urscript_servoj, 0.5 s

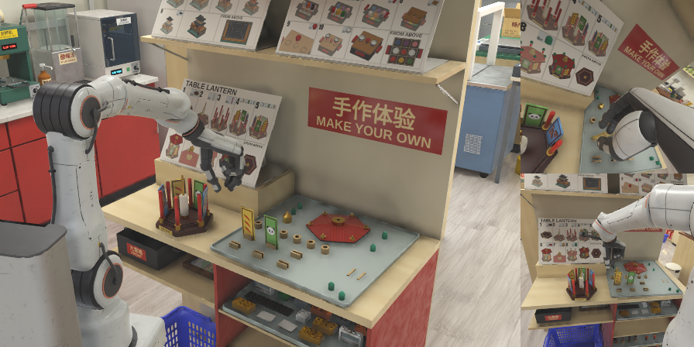R joints 6 -4 115 -53 54 50, 573 -142 177, 1 -5 -100, 65 -76 4, 15, tips 21 48 177, 34 85 178, 9 84 178, -14 57 94, -30 56 84. Torso joints 453. Base. Camera -814 -572 831, 90 21 -39, 22 -97 0
servoj([0.1033, -0.0778, 2.0050, -0.9263, 0.9492, 0.8802])
rq_move(227)
set_thumb([0.021, 0.048, 0.177])
set_index([0.034, 0.085, 0.178])
set_middle([0.009, 0.084, 0.178])
set_ring([-0.014, 0.057, 0.094])
set_little([-0.030, 0.056, 0.084])
set_torso([0.453])
set_base([0.000, 0.000, 0.0000])

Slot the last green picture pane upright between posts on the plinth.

servoj([0.4706, -0.0766, 2.0336, -0.3031, 0.6241, 0.0431])
set_index([0.033, 0.084, 0.178])
set_ring([-0.014, 0.057, 0.093])
set_little([-0.030, 0.055, 0.084])
